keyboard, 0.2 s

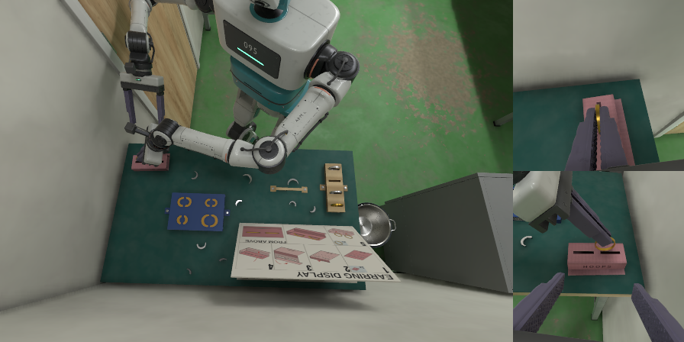R -388 776 423, -11 72 -69, -99 0 15, 96. L -408 810 301, -64 77 -1, -2 0 100, 6. Base. Camera 892, 2 96 29, 100 -2 0

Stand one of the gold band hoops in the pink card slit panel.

L> a11 f5 x6
